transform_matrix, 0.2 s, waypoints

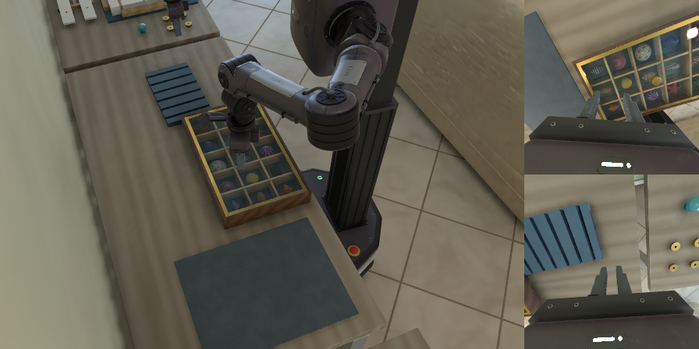R 410 -422 133, 0 0 -100, 0 -100 0, 16. L 356 208 171, 0 -1 -100, -34 -94 1, 42. Base. Camera 557 1051 1198, -18 -59 -79, -96 28 0
right matrix: 1.000 -0.001 0.002 0.410 -0.001 -1.000 0.002 -0.422 0.002 -0.002 -1.000 0.133; gripper: 0.016
left matrix: 0.939 -0.344 0.001 0.356 -0.344 -0.939 -0.006 0.208 0.003 0.006 -1.000 0.171; gripper: 0.042
base: 0.000 0.000 0.000

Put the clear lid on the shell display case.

right matrix: 1.000 -0.001 0.001 0.410 -0.001 -1.000 0.003 -0.423 0.001 -0.003 -1.000 0.132
left matrix: 0.939 -0.344 -0.001 0.369 -0.344 -0.939 0.000 0.257 -0.001 0.000 -1.000 0.171
